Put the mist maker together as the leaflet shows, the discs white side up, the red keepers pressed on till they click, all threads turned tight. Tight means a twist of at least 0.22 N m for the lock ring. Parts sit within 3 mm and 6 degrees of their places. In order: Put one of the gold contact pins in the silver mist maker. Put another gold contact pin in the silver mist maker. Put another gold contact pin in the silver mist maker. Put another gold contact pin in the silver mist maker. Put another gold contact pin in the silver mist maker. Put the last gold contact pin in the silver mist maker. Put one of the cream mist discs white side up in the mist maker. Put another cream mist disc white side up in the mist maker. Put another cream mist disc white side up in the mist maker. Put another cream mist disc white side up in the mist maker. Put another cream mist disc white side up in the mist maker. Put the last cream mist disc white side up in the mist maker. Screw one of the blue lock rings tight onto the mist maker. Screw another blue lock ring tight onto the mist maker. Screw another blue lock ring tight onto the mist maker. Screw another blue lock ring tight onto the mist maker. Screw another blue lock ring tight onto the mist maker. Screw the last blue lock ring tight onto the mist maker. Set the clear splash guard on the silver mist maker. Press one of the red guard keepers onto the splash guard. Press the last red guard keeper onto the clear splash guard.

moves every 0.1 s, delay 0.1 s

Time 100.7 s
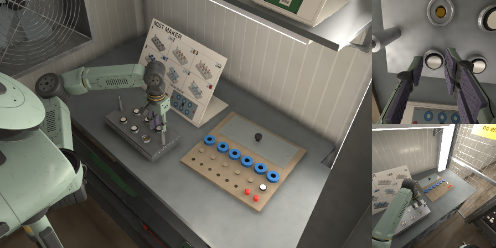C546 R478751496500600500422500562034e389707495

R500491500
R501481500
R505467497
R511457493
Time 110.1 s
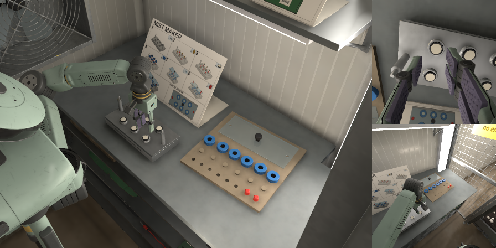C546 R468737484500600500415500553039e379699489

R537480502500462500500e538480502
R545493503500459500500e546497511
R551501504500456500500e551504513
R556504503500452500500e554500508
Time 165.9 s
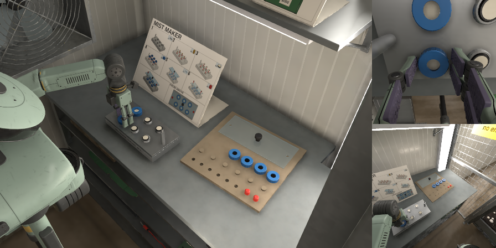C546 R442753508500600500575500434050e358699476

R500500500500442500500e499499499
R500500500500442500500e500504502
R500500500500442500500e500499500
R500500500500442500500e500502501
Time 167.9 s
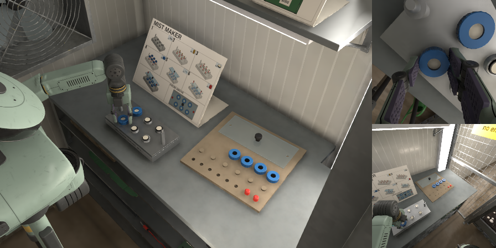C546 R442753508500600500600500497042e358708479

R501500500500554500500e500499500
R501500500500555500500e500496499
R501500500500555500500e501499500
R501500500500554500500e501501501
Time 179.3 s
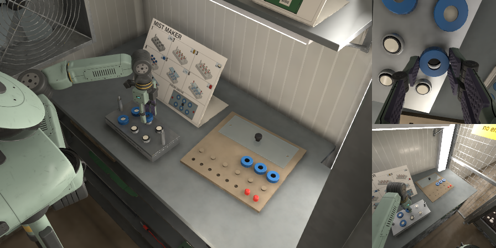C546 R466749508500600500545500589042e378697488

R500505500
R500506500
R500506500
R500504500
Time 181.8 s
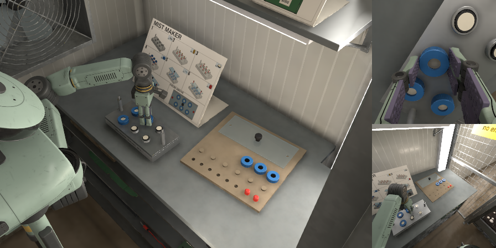C546 R466752508500600500472500404042e378708492

R501500499500557500500
R501500499500557500500e500496499
R501500499500558500500e500499500
R500500499500557500500e502502501
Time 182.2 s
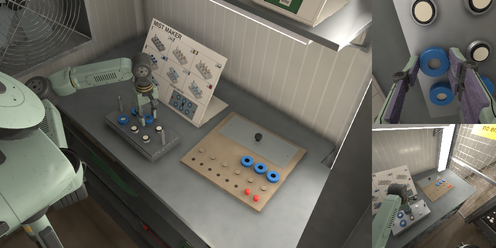C546 R466752508500600500412500453042e378708492

R500500500500558501500e501499500
R500500500500558500500
R500500500500558500500e501499500
R500500500500556501500e501496499
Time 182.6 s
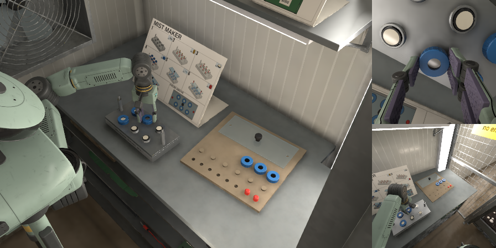C546 R466752508501600500405501533042e378709492

R500500500500545501500
R500500500500534500510
R500501500500512500508
R500501500500491501500
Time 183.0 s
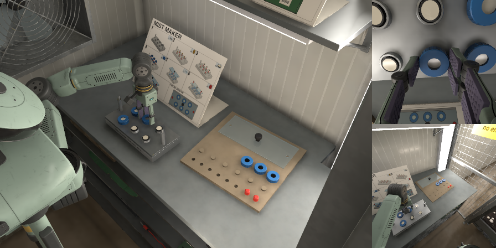C546 R466752508501600500438501579046e379710492

R500501500500467501500
R500500500500451500500
R500500500500444500500
R500499500500442500500e498478491
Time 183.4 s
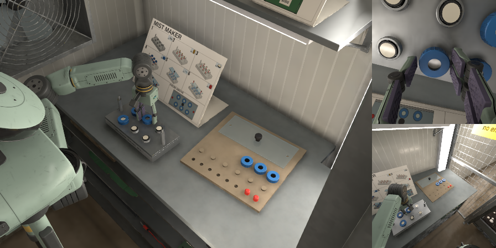C546 R466752508500600500408500540050e378707491

R500500500500442500500
R500500500500443500500e499493497
R500500500500442500500
R500500500500443500500e500499500
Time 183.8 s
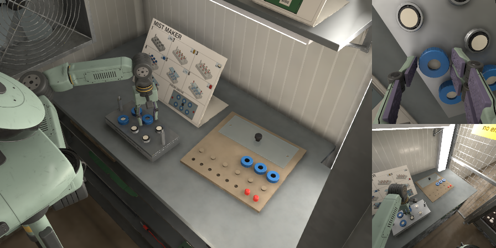C546 R466752508500600500408500461050e378700489

R500500500500442500500e499499499
R500500500500442500500e500505502
R500500500500443500500e500501500
R500500500500443500500e500497499
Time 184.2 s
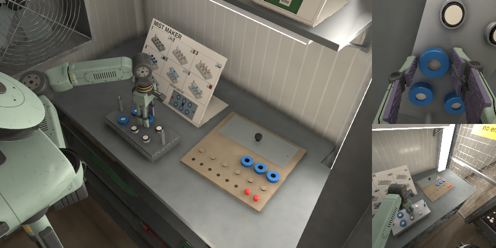C546 R466752508500600500466500406050e378700489

R500500500500442500500e500500500
R500500500500442500500e500500500
R500500500500442500500e500503501
R499500500500443500500
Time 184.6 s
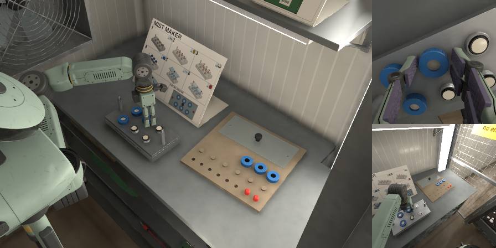C546 R466752508500600500545500411050e378700489

R500500500500442500500e500502501
R500500500500442500500e500499500
R501500500500442500500e501506503
R499500500500442501500e500498499
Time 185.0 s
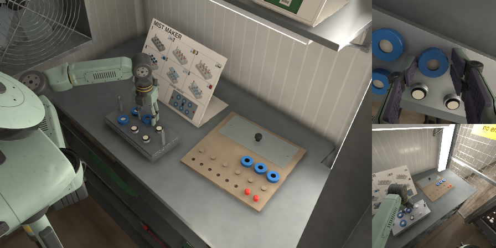C546 R466752508500600500596500472050e378699488

R500500500500443500500e500500500
R500500500500441500500e500498499
R500500500500442500500e500502501
R500500500500444500500e500501500
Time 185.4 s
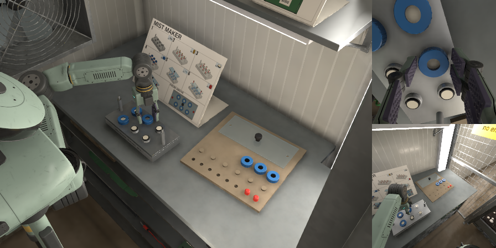C546 R466752508500600500586500550050e378699488

R500500500500454500500
R500500500500464500500
R500500500500480500500
R500500500
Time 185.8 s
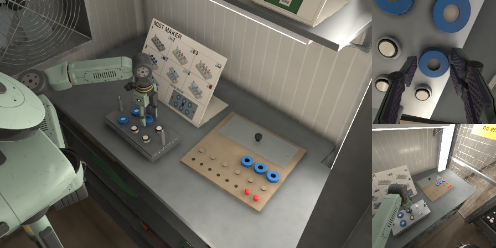C546 R466752508500600500543500590050e378697488

hold
hold
R500500500500512500488
R500500500500525500500
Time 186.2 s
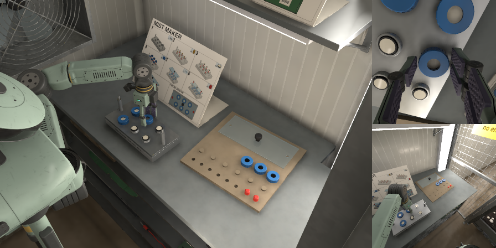C546 R466752508500600500542500591050e378697487

R500500500500540500500e500518508
R500500500500550500500
R500500500500556500500
R501500500500558500500
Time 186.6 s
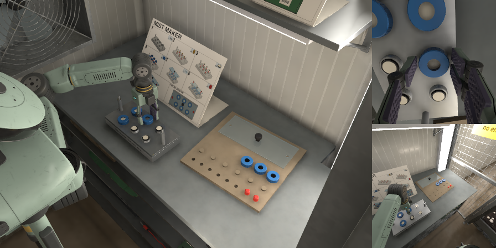C546 R466752508500600500585500552049e378703490

R501500500500557500500
R501500500500557500500e501505502
R501500500500557500500
R501500500500557500494e500502501
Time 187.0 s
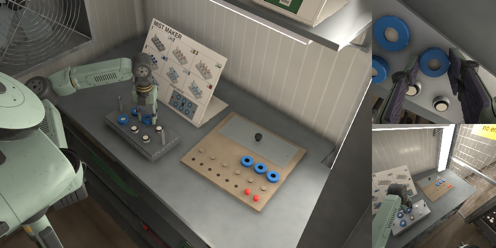C546 R466752508500600500597500475042e379708492

R501500500500557500500e500496499
R501500500500557500500
R501500500500557500500e499495498
R501500500500556500500
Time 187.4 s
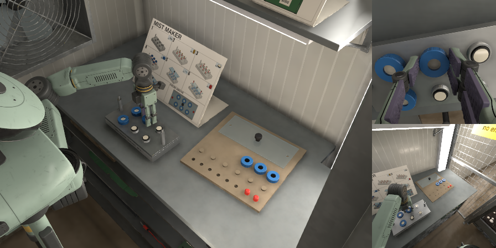C546 R466752508500600500549500413042e379709492

R500500500500557500500e500503501
R500500500500558500500e499498499
R500500500500557500500
R500500500500557500500e500500500
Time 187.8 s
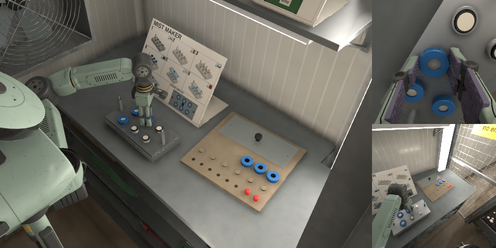C546 R466752508500600500471500404042e379708492

R500500500500557500500e500499500
R500500500500557500500e500499500
R500500500500557500500e499498499
R500500500500557500500
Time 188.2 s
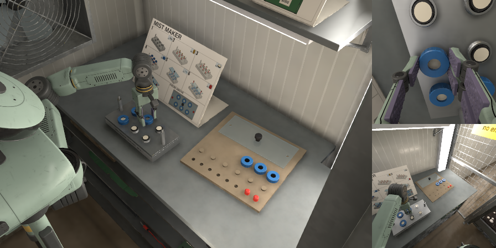C546 R466752508500600500411500454042e379708492

R500500500500558500500e500498499
R500500500500557500500e500497499
R500500500500556500500
R500500500500555500500e500500500
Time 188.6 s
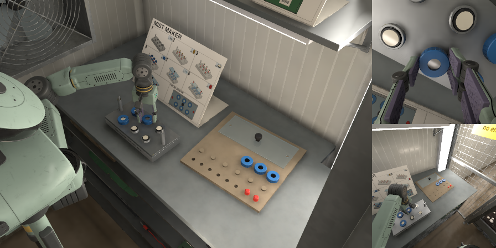C546 R466752508500600500405500532042e378708492

R500500500500546500500e500494498
R500500500500533500510
R500500500500512500508
R500501500500490500500
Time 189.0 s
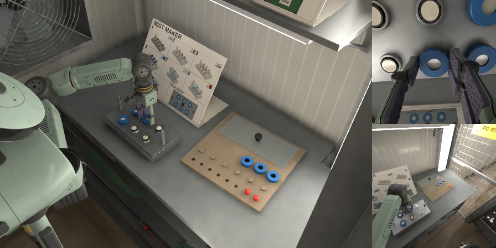C546 R466752508500600500438500579046e378708492

R500500500500467500500
R500500500500452500500
R500500500500444500500
R500500500500442500500
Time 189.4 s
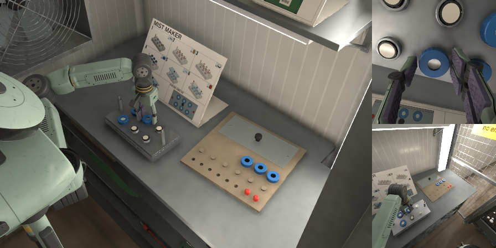C546 R466752508500600500408500539050e378705491

R500500500500443500500e500488495
R500500500500443500500e500495498
R500500500500443500500e500495498
R500500500500442500500e500499500
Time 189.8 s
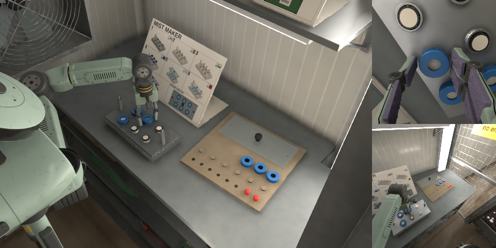C546 R466752508500600500408500460050e378700489

R500500500500443500500e500500500
R500500500500442500500e500505502
R500500500500442500500
R500500500500442500500e499501500
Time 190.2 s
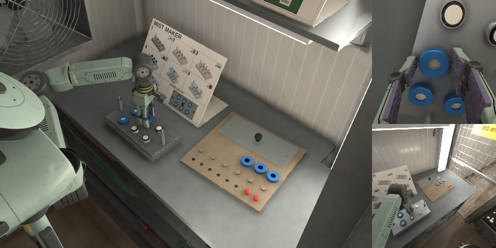C546 R466752508500600500466500406050e378700489

R500500500500443500500e499498499
R500500500500443500500e500505502
R500499500501442500500e500500500
R500500500501442500500e500501500
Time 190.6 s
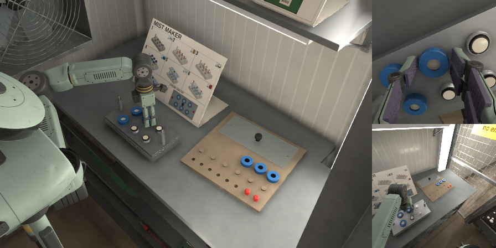C546 R466752508500600500544500410050e378700489

R500500500500441500500e500498499
R500500500500442500500e500502501
R500500500500442500500e500500500
R500500500500442500500e500497499
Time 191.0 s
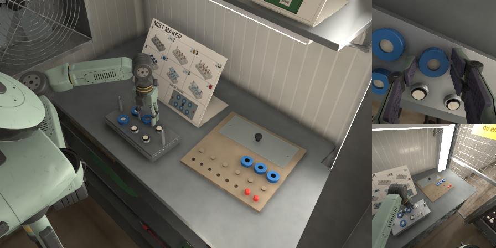C546 R466752508500600500596500472050e378700489

R500500500500443500500e499500500
R500500500500442500500e500500500
R500500500500442500500e500503501
R500500500500444500500
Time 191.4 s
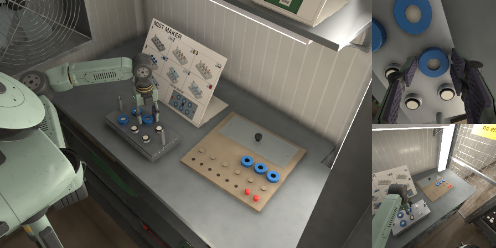C546 R466752508500600500587500550050e378700489

R500500500500453500500e500491496
R500500500500466500500
R500500500500481500500
R500500500500493500500
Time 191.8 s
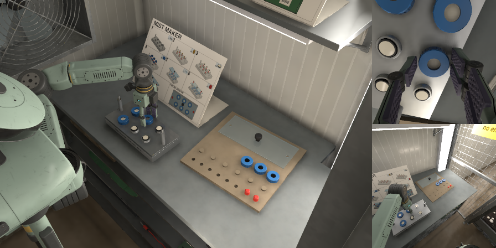C546 R466752508500600500543500590050e378697487

hold
hold
R500500500500512500488
R500500500500525500500
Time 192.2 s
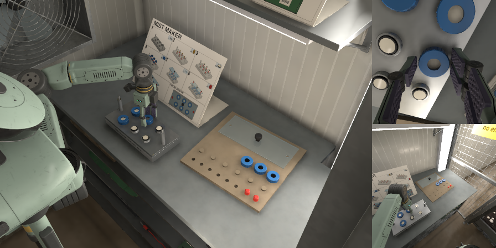C546 R466752508500600500542500591050e378696487

R500500500500540500500
R500500500500550500500
R500500500500555500500
R500500501500557500500e501522509
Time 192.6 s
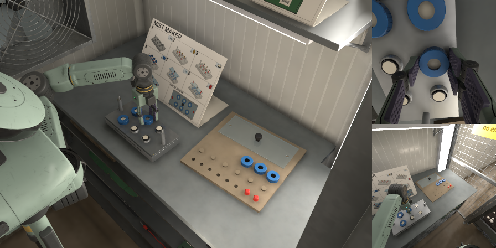C546 R466752508500600500585500552043e378701489

R500500501500557500494
R501500501500556500500
R501500500500557500500e500503501
R501500500500558500500
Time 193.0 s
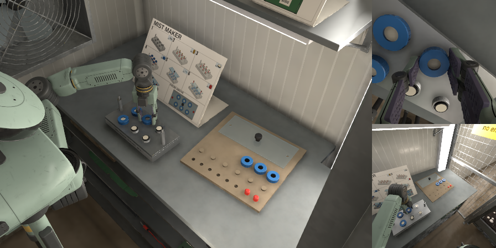C546 R466752508500600500597500475042e379709492

R501500500500557500500e499494498
R501500500500557500500e500497499
R501500500500558500500e500500500
R501500500500556500500e499498499
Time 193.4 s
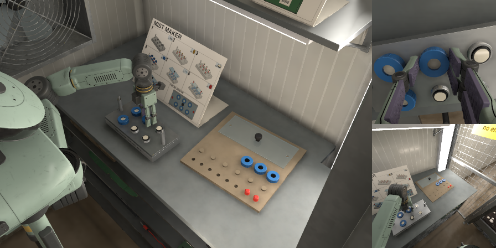C546 R466752508500600500549500413042e378708492

R501500500500557500500
R501500500500557500500e500500500
R501499500500558500500e501499500
R501499500500557500500e501499500
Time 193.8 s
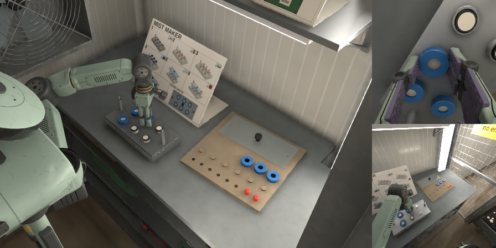C546 R466752508500600500472500404042e378709492

R501499500500558500500e500496499
R501499499500558500500
R501499499500557500500e501499500
R501499499500556500500e501497499
